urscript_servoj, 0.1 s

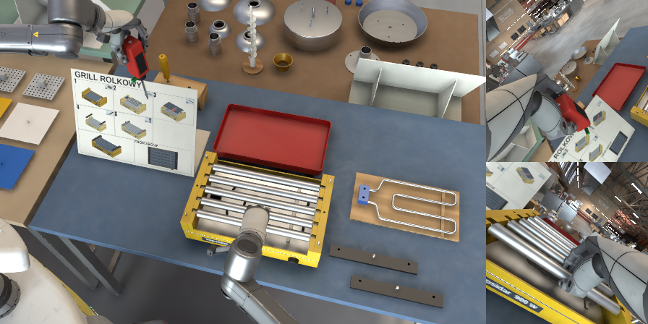R joints 43 60 -77 128 0 -55 80, 568 -137 111, 26 11 -96, 88 38 28, 19, tips 16 34 134, 24 69 135, 7 69 135, -11 69 131. L joints 110 83 -91 117 84 -68 61, 643 297 467, 0 0 -100, -100 0 0, 36, tips 14 -24 134, 26 -75 135, 6 -76 135, -11 -47 60. Torso joints 758. Base. Camera 146 -482 1280, 41 36 -84, 61 -79 -4
servoj([0.7579, 1.0471, -1.3394, 2.2290, 0.0086, -0.9638, 1.3915]) # right
rq_move(209) # right
set_thumb([0.016, 0.034, 0.134]) # right
set_index([0.024, 0.069, 0.135]) # right
set_middle([0.007, 0.069, 0.135]) # right
set_ring([-0.011, 0.069, 0.131]) # right
servoj([1.9281, 1.4418, -1.5841, 2.0427, 1.4634, -1.1801, 1.0708]) # left
rq_move(167) # left
set_thumb([0.014, -0.024, 0.134]) # left
set_index([0.026, -0.075, 0.135]) # left
set_middle([0.006, -0.076, 0.135]) # left
set_ring([-0.011, -0.047, 0.060]) # left
set_torso([0.758])
set_base([0.000, 0.000, 0.0000])

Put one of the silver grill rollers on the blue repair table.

servoj([0.7644, 1.0537, -1.3354, 2.2413, 0.0210, -0.9714, 1.3911]) # right
rq_move(246) # right
set_thumb([0.019, 0.066, 0.120]) # right
set_index([0.022, 0.049, 0.128]) # right
set_middle([0.006, 0.057, 0.131]) # right
set_ring([-0.011, 0.063, 0.130]) # right
servoj([1.9301, 1.4422, -1.5829, 2.0427, 1.4654, -1.1823, 1.0702]) # left
rq_move(204) # left
set_thumb([0.017, -0.061, 0.121]) # left
set_index([0.023, -0.057, 0.129]) # left
set_middle([0.006, -0.057, 0.128]) # left
set_ring([-0.011, -0.046, 0.060]) # left
set_base([0.000, 0.000, -0.0001])
